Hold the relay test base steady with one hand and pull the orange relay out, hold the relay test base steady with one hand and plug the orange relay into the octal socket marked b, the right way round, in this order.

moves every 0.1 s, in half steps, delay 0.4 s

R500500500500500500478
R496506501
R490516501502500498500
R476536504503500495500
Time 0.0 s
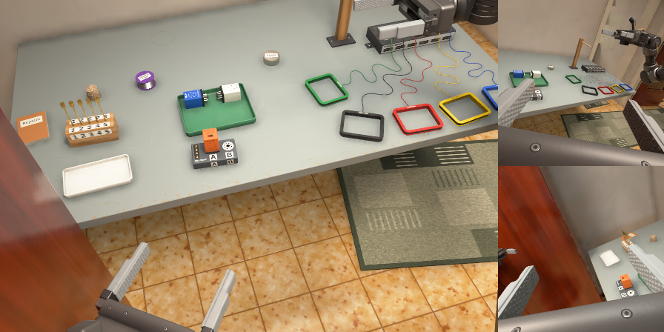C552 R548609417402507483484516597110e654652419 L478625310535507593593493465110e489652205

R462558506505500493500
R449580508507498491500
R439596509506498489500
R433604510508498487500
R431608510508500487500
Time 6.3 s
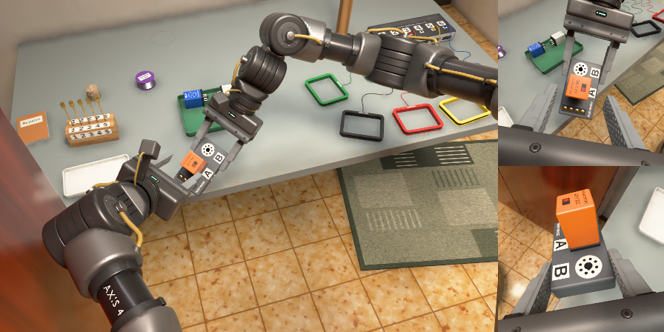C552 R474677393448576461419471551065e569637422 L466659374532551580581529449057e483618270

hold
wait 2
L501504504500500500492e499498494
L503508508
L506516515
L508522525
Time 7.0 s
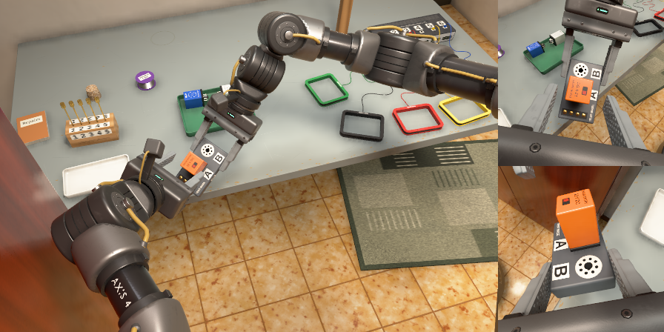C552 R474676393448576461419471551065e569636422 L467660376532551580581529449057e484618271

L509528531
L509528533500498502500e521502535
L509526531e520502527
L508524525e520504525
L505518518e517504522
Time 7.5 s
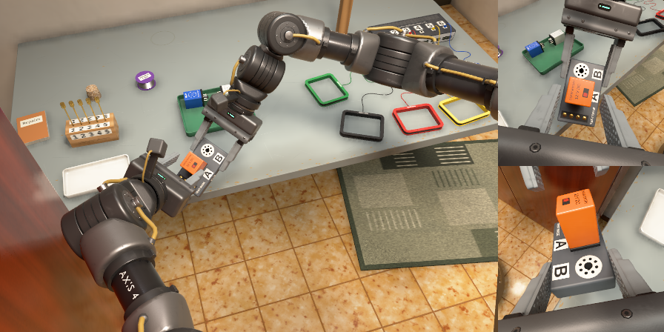C552 R474676393448576461419471551065e569636422 L467663379532551580581529449049e486618274

L504512512e510504513
Le505502505
hold
hold
hold
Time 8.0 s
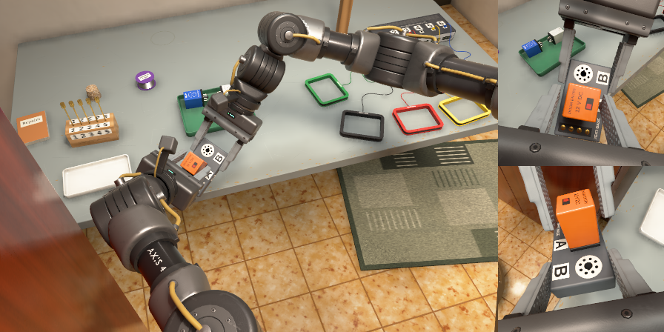C552 R474676393448576461419471551065e569636422 L469669386531551580581529450049e491619282

L500500500500500500460e502500502
L500500502500500498460e500498502
L500498502500502498460
L502498500500502500460
L499494496500500502465
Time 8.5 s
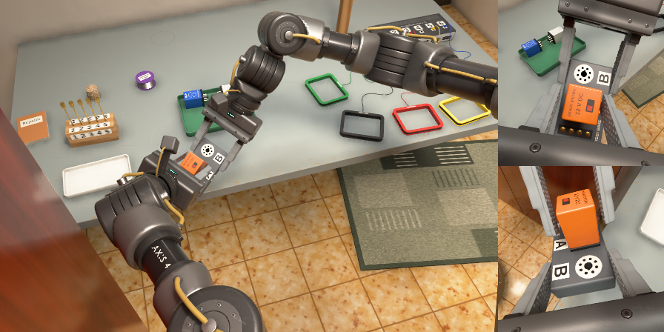C552 R474676393448576461419471551065e569636422 L470670386531551580581529450049e491619283

L501490494
L503490491503498504500
L502486490507496507500
L501488492502502500500
L497492494492508487500e530474552
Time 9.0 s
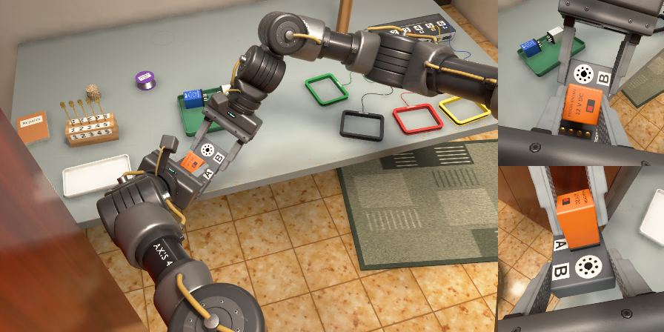C552 R474676393448576461419470551065e569636422 L470670386531552580581529449035e491618283

L496492499487510484500e550468577
L502494500498502498500e503492510
L505492495510494513500
L502490488515492516500
L498488486505500503500
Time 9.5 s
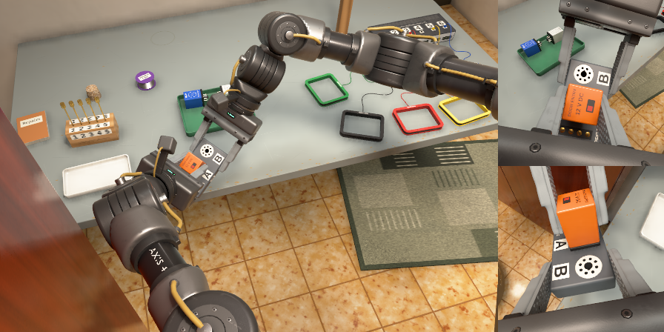C552 R474676392448575460419471551065e569636422 L469669386534552578581525448035e493617286

L497492494492508489500e523472543
L499492504487512482500e556464589
L501494504493506491500
L503492495505498505500
L504490485513490516500
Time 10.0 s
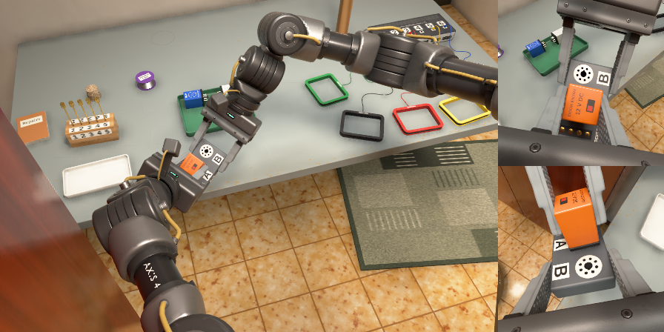C552 R474675391448575460419470550065e569636422 L469669384529551581582531451035e488620277

L500488484512492514500
L497488490502502498500e495494493
L498494502492512485500e536464565
L499494506487512484500
L500492500495502497500
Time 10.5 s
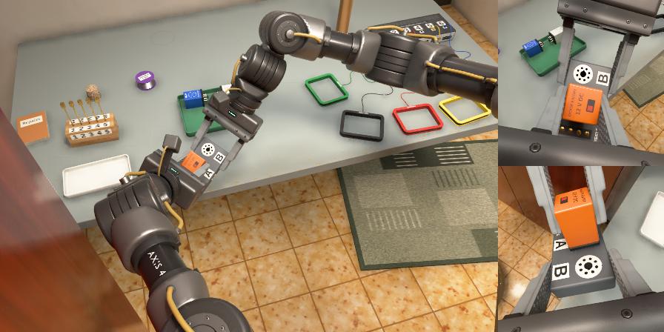C552 R474676392448575459419470550065e569636422 L470669385528551581582532452035e489619279

L503490491507494509500
L502488486515490518500
L498488486509496509500
L499490496497506494500
L499496504487512482500e550458588
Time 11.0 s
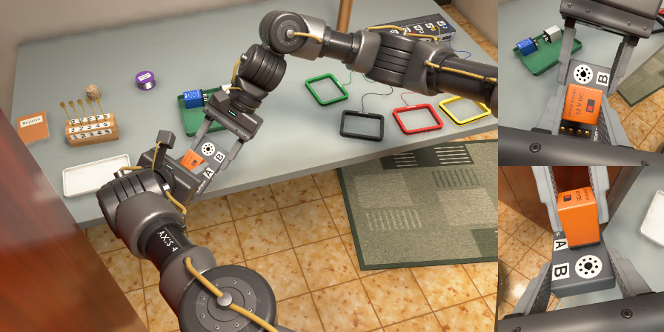C552 R475676393448575459419471550065e569636422 L470669386532552579582527449035e491618282

L499494504e552468579
L502492498500500500500e505496509
L502490490510494511500e461524439
L502488486515492516500e448546407
L500488488
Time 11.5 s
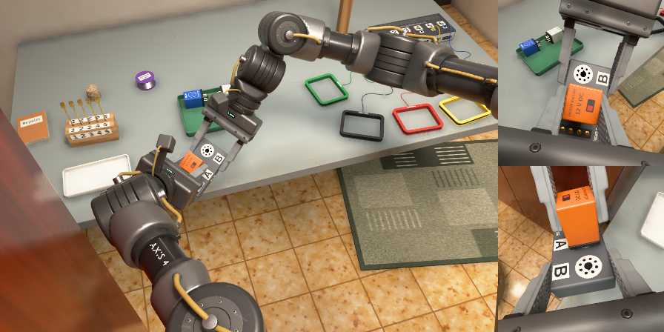C552 R474676392448575460419471550065e569636422 L469669385535552578581525447035e491617283

L499490496499504496500
L498492502492510485500e536456563
L497494505487510482500e561454594
L496490499
L501490494500500502500
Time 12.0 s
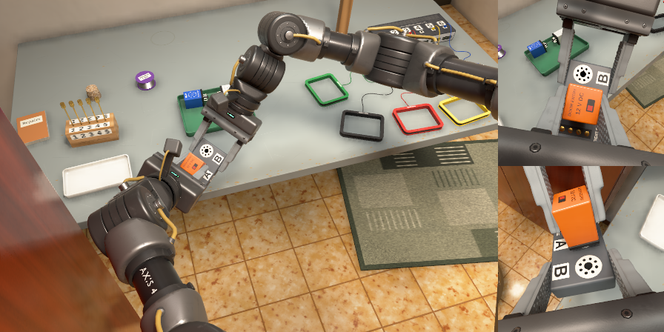C552 R474675392448575460419470550065e569636422 L470668384527551582582533452035e488622276

L504492489510494511500
L504490489512492514500
L500486488507498507500
L499480490499504496500
L499476490
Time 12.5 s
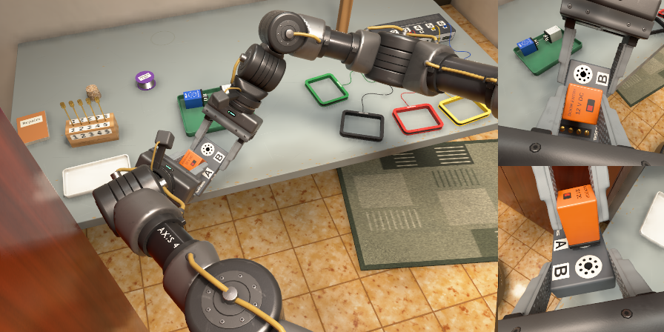C552 R474676393448575459419471550065e569636422 L470668386533553578582526448035e495616288

L500474490
L500480490499494494500e479506465
L501482492500484488500e474522451
L502486500499470480500
L505488509500458474500
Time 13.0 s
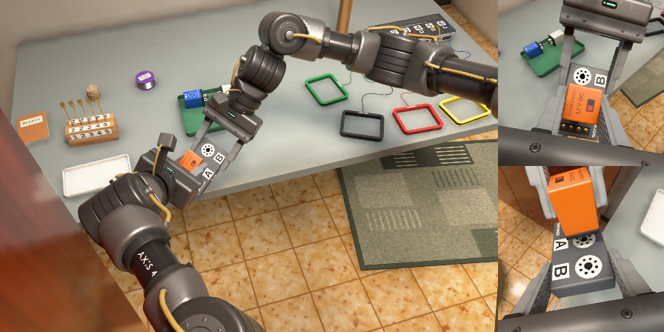C552 R474676393448576461419471551065e569636422 L470665384531552580581529450035e490618281

L508492513500450470500
L506492513500450470500
L504492512500450470500
L503494510500450470500
L506496511499450468500
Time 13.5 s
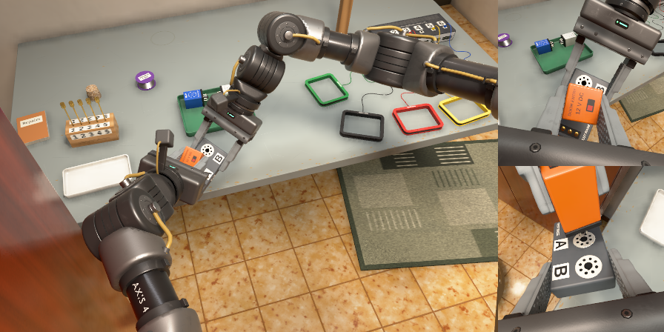C552 R474676393448576461419471551065e569636422 L470662384521549585593516468035e485625271

L506496511499450468500
L503496510500450470500
L503496508498450470500
L505498507498448470500e531528530
L505496507500450470500
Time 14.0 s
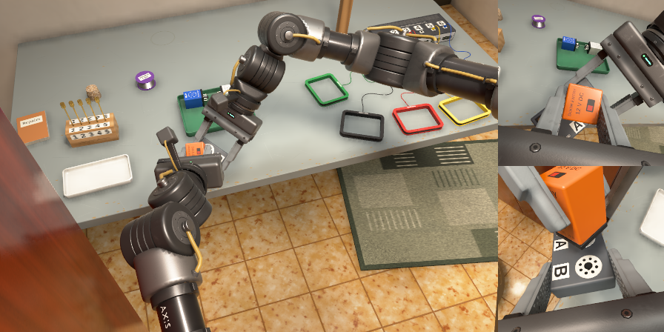C552 R474676393448576461419471551065e569636422 L471661387496548588599490510035e488638266

L507500507500450470500
L503498506500450470500
L505504507498458474500
L505508509497470480500
L503510508499482490500
